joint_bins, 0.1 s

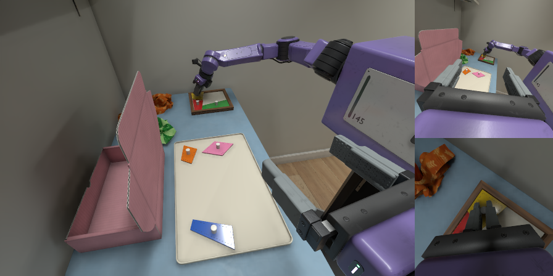R joints 121 104 54 91 41 75 27, 426 -705 43, 31 -39 -87, -79 -62 0, 14. L joints 144 68 39 117 32 -55 101, 447 107 335, 5 -100 -8, -100 -5 5, 94. Torso joints 680. Base. Camera 602 233 516, -17 -74 -65, -96 27 -6

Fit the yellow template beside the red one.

128 128 128 128 128 128 128 1 128 128 128 128 128 128 128 255 128 128 128 128
